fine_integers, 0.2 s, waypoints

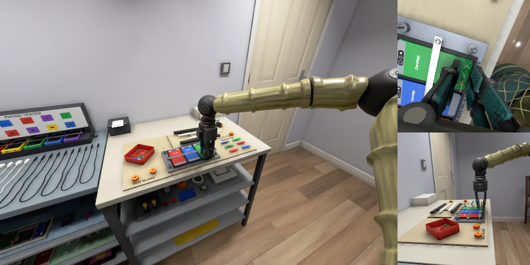R 698 -73 46, 0 0 -100, -93 -36 0, 21. Camera 141 -5 474, 87 -4 -50, -5 -100 0
69764,-7301,4579,25878,-17767,57,2050

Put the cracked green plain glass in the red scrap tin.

69799,-7337,4629,25874,-17759,61,0
